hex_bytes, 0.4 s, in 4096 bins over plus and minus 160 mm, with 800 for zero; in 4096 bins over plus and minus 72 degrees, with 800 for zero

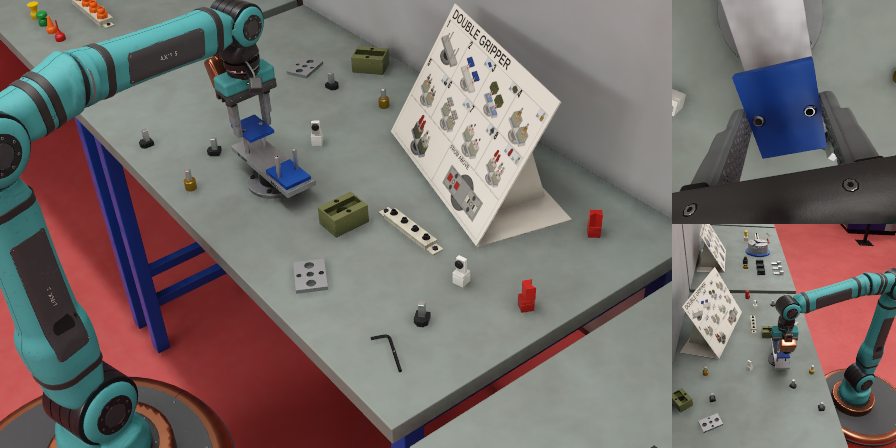R -250 1008 1625, 0 100 1, -82 1 -57, 56. Base. Camera 1119, -5 62 79, 100 8 0

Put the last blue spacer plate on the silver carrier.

8007FE9BA80080080095A800800800
